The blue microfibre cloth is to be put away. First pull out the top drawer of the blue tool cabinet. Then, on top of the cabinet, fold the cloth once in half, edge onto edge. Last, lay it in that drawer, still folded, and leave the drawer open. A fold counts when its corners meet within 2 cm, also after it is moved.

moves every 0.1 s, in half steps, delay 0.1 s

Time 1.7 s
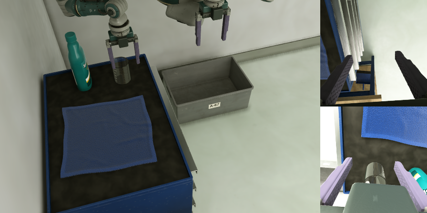C547 R457694487499600500404499474080e412645517 L534668481500600500597500526080e579631503

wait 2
R502502498500500498500
R506504494500500496500
R510506490502502494500e504504494
R512506488502502494500e504504492
R516508484502502492500e502504492
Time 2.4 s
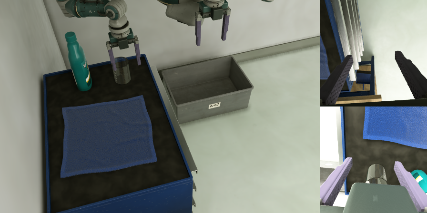C547 R459695485503600501403503475080e412645516 L534668481500600500597500526080e579631503

R520510480502502488500e504506492
R521514474502502486500e506508490
R523516469500502486500
R523516465500502488500e508508484
R525516463500502488500e510506480
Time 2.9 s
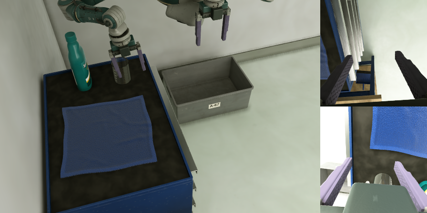C547 R464699479514599502404514476080e414647513 L534668481500600500597500526080e579631503

R525518457498502486500e510506482
R523520453496502486500e510502482
R517520452496504490500e510498480
R513522450494504492500e510494478
R509522446492502492500e510492478
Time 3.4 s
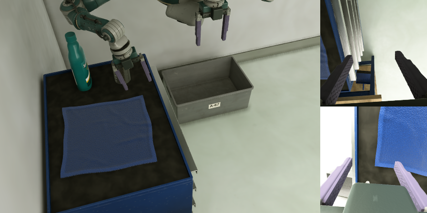C547 R468703468523597500405522478080e416648509 L533668481500600500597500526080e579631503

R503522442492502494500e512496478
R497520440490504498500e513494476
R491520440488504500500e512490478
R483518438486504504500e510486480
R475514439486504506500e510482480
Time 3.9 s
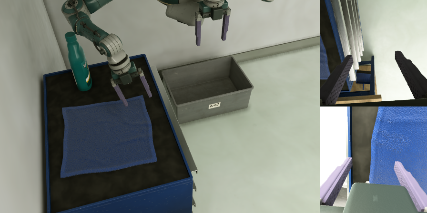C547 R467709451525596490405522479080e420646502 L533668481500600500597500526080e579631503

R469510437486504506500e510480480
R463506441486504508500e508480484
R459504443484504510500e506484488
R457500445484504510500e506482488
R455496449484504510500e504478490
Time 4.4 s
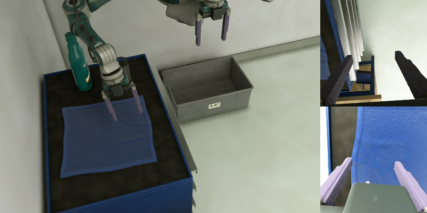C547 R459711437518596478403514479080e421642498 L534668481500600500597500526080e579631503

R455492453486504510500e504482492
R457492461488504510500e502486496
R463490465488502510500e504486492
R467490473490502508500e502490496
R476492479494502506500e502492498
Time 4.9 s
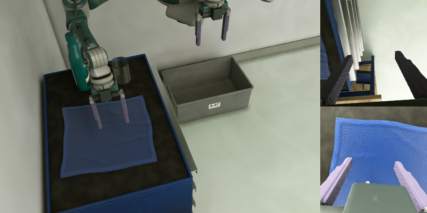C547 R448709427509594467402503481080e422638496 L534668481500600500597500526080e579632503

R482496488496502504500e502496496
R490496492e500498500
Re500496498
hold
hold
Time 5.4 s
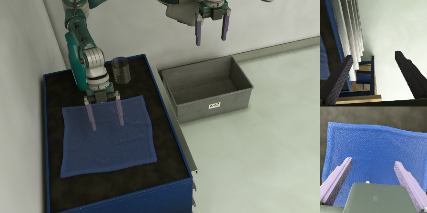C547 R445708424507593465402500482080e423636495 L534668481500600500597500526080e579632503

hold
hold
R500508500e500510500 L500508500e500508500
R500524500e500526500 L500524500e500522500
R500540500e500542500 L500540500e500540500
R500546500e500548500 L500546500e500546500
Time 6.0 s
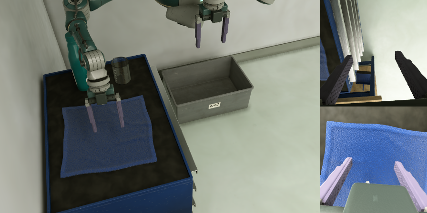C547 R445711424507593465402501482080e423638495 L533671481500600500597500526080e579634503

R500544500e500546500 L500544500e498544500
R500532500e498534502 L500532500e500534500
R500516500 L500516500
hold
hold
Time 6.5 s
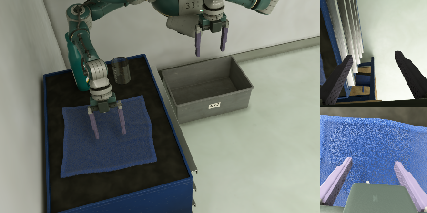C547 R445719424507593465402500482080e423648495 L534679481500600500597500526080e579643503

hold
hold
hold
L496512500498498506480
L492526500494498512500e524514507
L488542502490496520500e548518517
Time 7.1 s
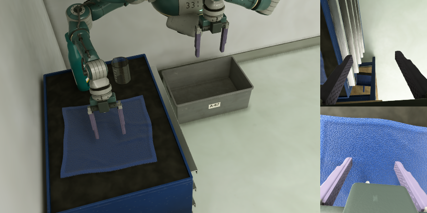C547 R445719424507593465402500482080e423648495 L533682481496600498596504527080e581645503

L486556502489496528500e561526525
L482564502487496532500e561546531
L480566500487494534500e553560535
L480566500487494534500
L482566502487494534500
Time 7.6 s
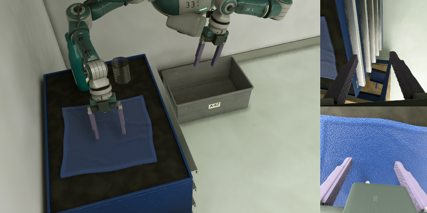C547 R445719424507593465402500482080e423648495 L528698482469594486590534529060e596657511

L480562502487494534500
L480562502487494534500
L480562502485494532500
L480562504485494532500
L480560506485494534500
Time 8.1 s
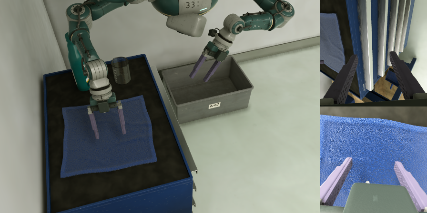C547 R445719424507593465402500482080e423648495 L523713482447580474576559528060e603670524

L480558508487494534500
L478556508487494532500
L476552511485494532500
L474552517485494534500
L474548523485494534500
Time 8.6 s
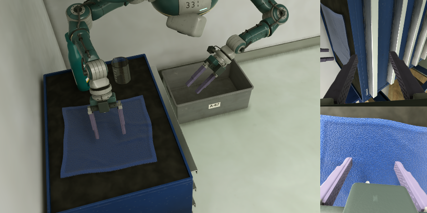C547 R445719424507593465402500482080e423648495 L518727485427557463553582522060e605683540

L469544527485494534500
L467540529485494534500
L467538531487492532500
L471532533487494530500
L473524533491496524500
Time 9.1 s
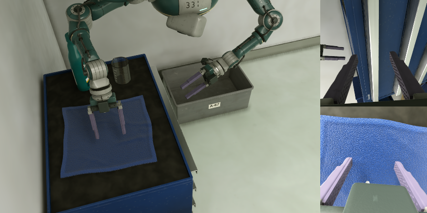C547 R445719424507593465402500482080e423648495 L510739493417529453526596513060e601687540

L480514522492498518500
L490508512
hold
hold
hold
R502518500 L484504492
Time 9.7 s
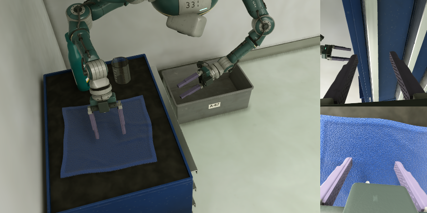C547 R445719424507593465402500482080e423648495 L506742497415517451515598509060e594692540

R502534500500500502500 L466510487
R502542498 L452512483
R502538498 L450510483
R502532500498500500500 L452508485
R500524500 L456506487
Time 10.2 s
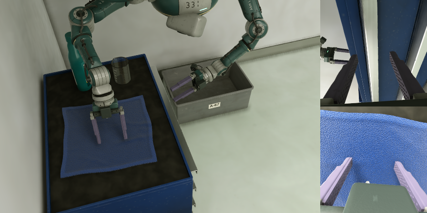C547 R445728424506593465402499482080e425651493 L496744494415517451515598509060e584696538

R500522500 L460504489
R500518500 L466502491
R500512500 L480500494
hold
hold
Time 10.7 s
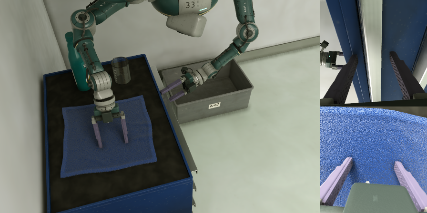C547 R445731424506593464402499482080e426652493 L488745491415517451515598509060e578697536

hold
hold
L500502500500500500460
L500502500500500500460
L500500502500500500460
hold
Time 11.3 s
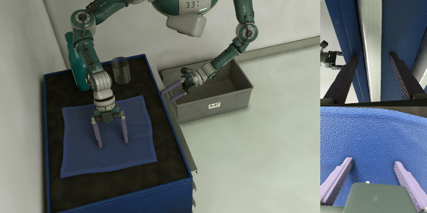C547 R445731424506593464402500482080e426652493 L488745491415518451515598509060e578697536

L502500502500500500460
L502500500500500500460
L500500500500500500461
L500500500
hold
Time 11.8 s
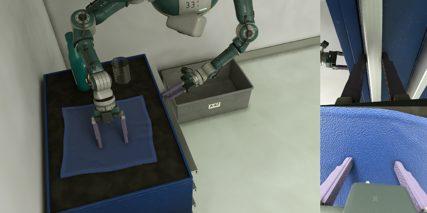C547 R445731424506593464402500482080e426652493 L488745491415517451515599508028e578697537

hold
R502504500 L502502500
R510504492500498500500 L514502504
R520504480500496500500 L530502507
R529504473500494500500 L554502515
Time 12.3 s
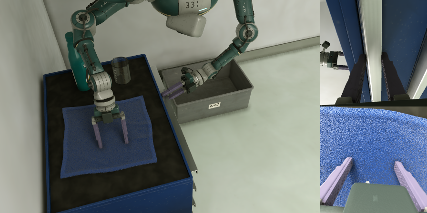C547 R446731422506593464402499481080e427653491 L489744492414516451514599508028e579697537

R533504473 L578502520
R537506473500496498500 L595502526
R533504471500494500500 L591502524
R529504471500494500500 L578502520
R527504471500494500500 L578502520
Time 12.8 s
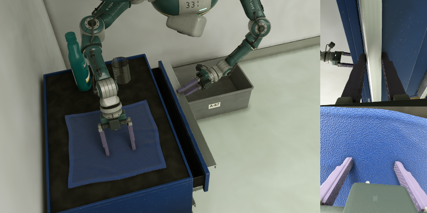C547 R453731415508593465403499476080e434655486 L507744496414516451514599508028e591693539

R527504473 L581502522
R524500477500496500500 L581502522
R516478488 L581502522
R506454496 L581502522e536470509
R500440498 L581502522
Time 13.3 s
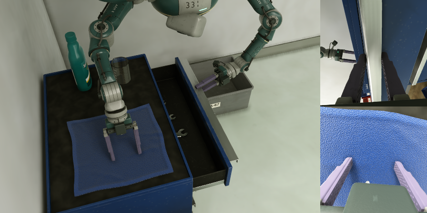C547 R458728409509593465404500473080e442656482 L527744502414516451514599508028e602687543

R500446500 L579502522
R502468502 L579502522
L581502522
L581502522
R502502500 L581502522
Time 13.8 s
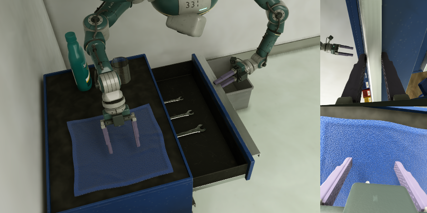C547 R458719409509593465404500473080e439651483 L547744507414515451513599507028e608682547

L579502522
L581502522
L581502522
L579502522
L572502520
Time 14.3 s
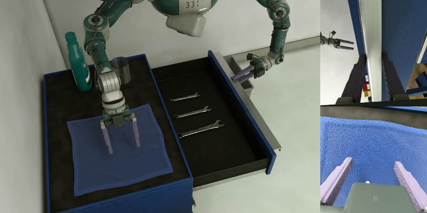C547 R458719409509593465404500473080e439651483 L566744512414515451513599507028e610681550

L560502517
L546502513
L532502509504498496533
L520502506
hold
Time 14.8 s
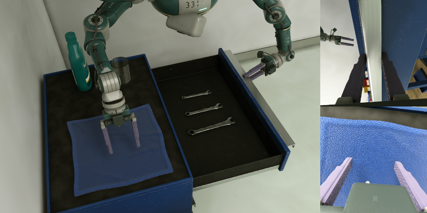C547 R458719409509593465404500473080e439651483 L577744515414515450513599507028e607685552

hold
hold
hold
hold
hold
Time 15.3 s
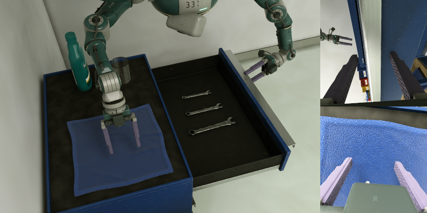C547 R458720409509593465404500473080e439651483 L578745516415517450515599509061e608684552

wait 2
R494500504500506500480 L518494516502500494500
R486500510502510500500 L537486531506500490500
R476500517502518500500 L541464533512498492500
R466500521502526498500 L526444521518496496500
R459500527502532498500 L502426504524494505500e549398547
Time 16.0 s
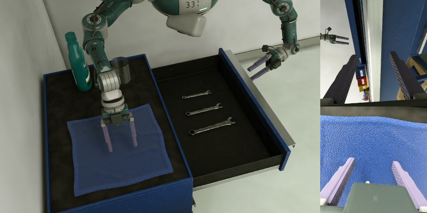C547 R455720411507594465402500480067e437650484 L584741520416524451520597513061e614676555

R457500531504534498500 L476416489528492513500
R453500533504536498500 L453420471530492517500
R453500533504538498500 L441432461532490517500
R451500533504538498500e474488519 L427454452534490515500
R453500533504536498500 L417474444534492511500
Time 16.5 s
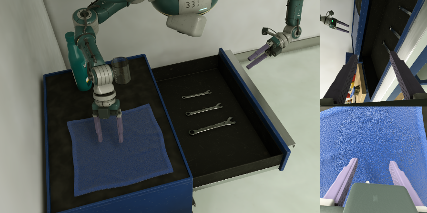C547 R444720419498594467401502511060e428649490 L578723516418529451510592539061e623654567

R453500533504536498500 L411490438532492509500
R453502535506536498500 L411496438532492507500
R455502533506536498500 L409500440532492505500
R455500533504536498500 L409500438532492505500e494514422
R453500535504538498500 L407500438532492507500e488512406
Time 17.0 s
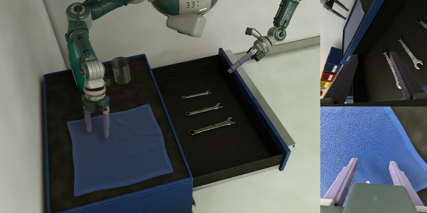C547 R432720428490596472410503543060e422647495 L556719501419537455500577564061e623655560

R453500535504538498500 L407500442534492507500e478512400
R453502535504536498500 L405502444534492505500e468516401
R453502535504536498500 L405500446534490505500e458518405
R455500533504536498500 L403502450534490505500
R455500533504538498500 L401500452534492505500
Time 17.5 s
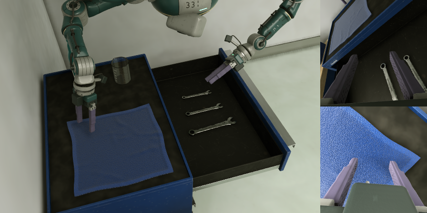C547 R420720437484597479429503570060e418647501 L532719486420546461491555583061e616659536

R455500535504536498500 L399500456534492505500e434534429
R453502535504536498500 L395500460534490505500e429546444
R453502535504536498500 L391502470534490507500e421558458
R455500535504536498500 L391500476534490507500e415562468
R461500533504532500500 L392500482534492507500e407562476
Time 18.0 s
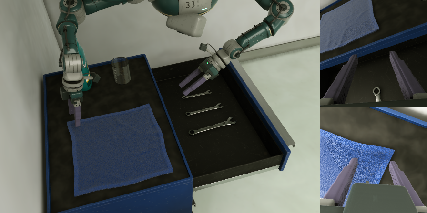C547 R408720446481597488455502589060e415646506 L506719476421553470482527595061e599668518

R469500525504526500500 L396500486532492507500e405546476
R478500514502518500500 L414500490526492505500e419522478
R488500510502510500500 L438500493518494504500
L466500497510496502500
R498500502500502500500 L486500498504498502500
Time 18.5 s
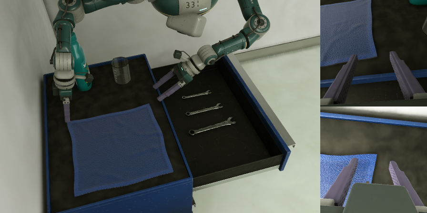C547 R401720452479598495475500597060e414646508 L483719473420556479476502597061e578676512

hold
hold
hold
R504512500500500500476 L486512494500500500476
R508522500 L470522489
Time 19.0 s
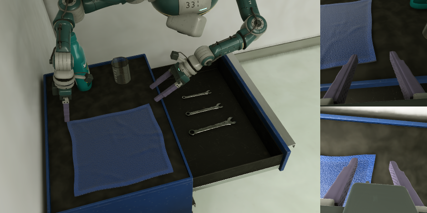C547 R401720452479598495476500597060e414646508 L481719472420556479475500597061e576677512

R508528500 L458526487
R508528498 L458528487
R506530500 L466530489
R504530500 L478530492
R502530500 L490530494
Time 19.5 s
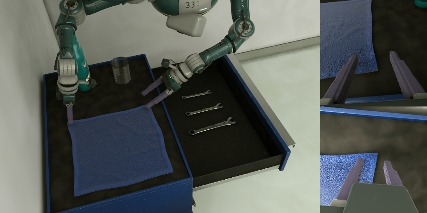C547 R403728452479598495476500597036e415648506 L471726469420556479475500597061e563680513

R502528500 L496528498
R502518500 L500518500
hold
hold
R500504502502500498464 L502502500500500498464
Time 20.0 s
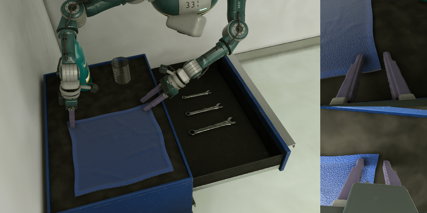C547 R403732452479598495476500597036e416649505 L470731469419555479475500597037e561681514

hold
hold
L502502502502500500500
hold
hold
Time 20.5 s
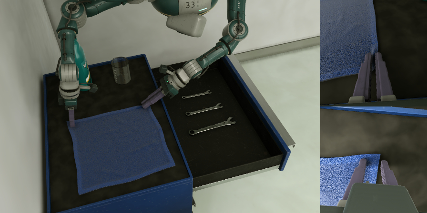C547 R403732451480598495476500597023e416649504 L470731469420556479475500597005e561681514

hold
hold
hold
hold
R504482500496500500500 L504482500500500502500
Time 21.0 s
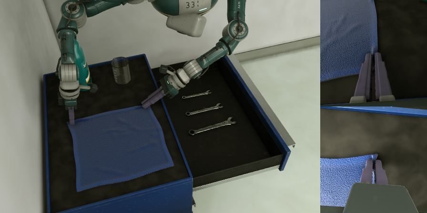C547 R403732451480598495476500597004e416649504 L470731469420556479475500597004e561681514

R508458494492498500500 L508460494498500506500
R514430484488498496500 L514432486496500510500e536478485
R516412478484500494500 L516414482496500514500e542474483
R518400478480500494500 L516402482496500516500
R516400484480498496500 L514402488496500516500
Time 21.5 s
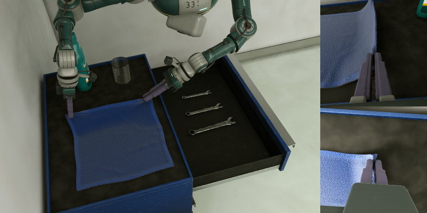C547 R406717448483597485475511596004e413646510 L473716466416549478474500597004e567678511

R512396490482498494500 L512398492494500516500
R508396496482498492500 L508398498494500518500
R502396506482498492500 L502398506496500520500
R498396514482498492500 L498398512496500520500e526476495
R496398520482498490500e493502534 L496400518494500520500
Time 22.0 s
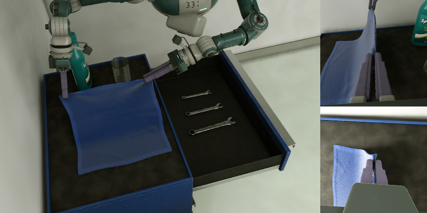C547 R408690447488594468474528593004e410644520 L475690465409535476474500597004e576672509

R494402522484498490500e495506526 L494402522494500520500
R493402526484500490500e496508516 L493402524494500520500e508496500
R493400526484500492500 L491398524494502518500e494510504
R493406526484498492500 L492404522494502518500e476532511
R492412522486498492500 L494412520496500518500e464544515
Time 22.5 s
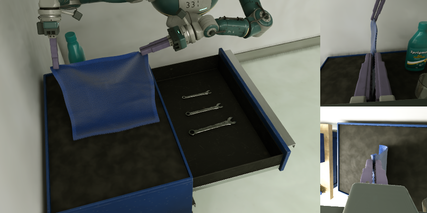C547 R406664454496589454476544587004e408644525 L474664470405518475474500597004e579669509

R494432516488498494500 L496434514496498514500e464536513
R498458506492500496500 L498458504496500508500e474520507
R506490482498500500500 L506490482496500502500
R513516454504502502500 L511516460494500498500
R520538430506502504500 L517538438492500492500
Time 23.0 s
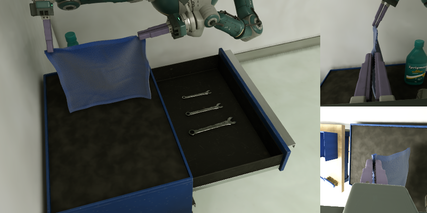C547 R407653453499586449477549584004e409642521 L474653469404510474474502596004e573675510

R524550415504502506500 L520552426490500488500
R526560411502502508500 L520560428492498486500
R526566413500504508500 L519564436492498484500
R524570413500504508500 L517568440492498484500
R524572413498504506500 L517570440492496484500
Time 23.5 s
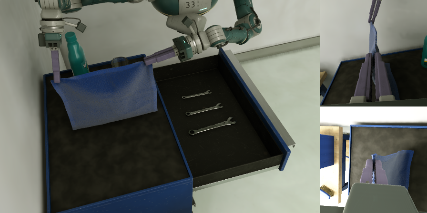C547 R413669431492588453477544586004e414640509 L479669452406519472474512596004e570673509

R526574415498504506500 L517574442494496484500
R524576421498502508500 L515576446494498484500
R522580431500502506500 L513580456496498482500
R519588442502502506500 L509588468498496482500
R515594456504502504500e541520453 L506594480500496482500
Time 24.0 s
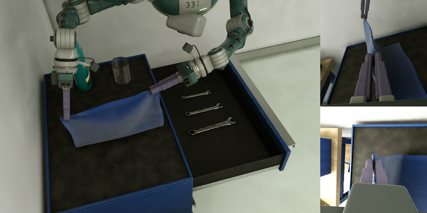C547 R418686413487588454477543587004e421642497 L482686440409529470475519595004e563672508

R511598472508500504500e541520461 L502596492504496484500
R500588504514500502500e526524479 L498586512510496484500
R489576538522498502500e506520498 L495578528514496486500
R477564567528498503500 L489566542516498488500
R472550579530498503500 L487552546518498492500
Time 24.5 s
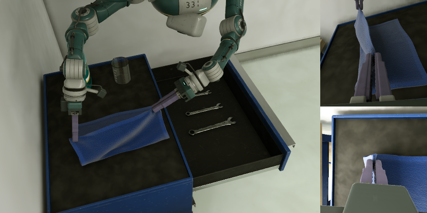C547 R419709413484592465475531592004e429647489 L482709442415543470474516595004e557674509

R476538573528500501500 L489538542516498494500
R481528554522500502500 L491526532512500496500
R491516528 L496514518508500498500
R496506512
R500500502502500500500
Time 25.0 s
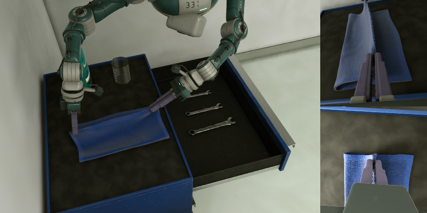C547 R414716427483597481474514596003e425649493 L480716450417550474474507596004e559679512

hold
hold
hold
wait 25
R493508524508498502500 L498506518506500496500
R487518550516498504500 L495514536510500494500
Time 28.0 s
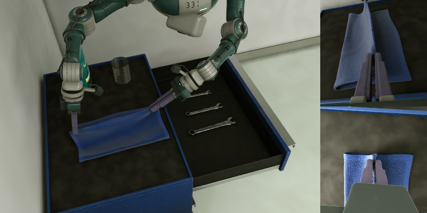C547 R414716427483597482474513596003e425649492 L480716450417550474474507596004e559679512

R485528562520498506500 L495522546512500494500e522510508
R485532558518498506500 L495526544512498494500
R489534546 L495530538
R489534536506500502500 L493534532504500498500
R493534528 L495534526
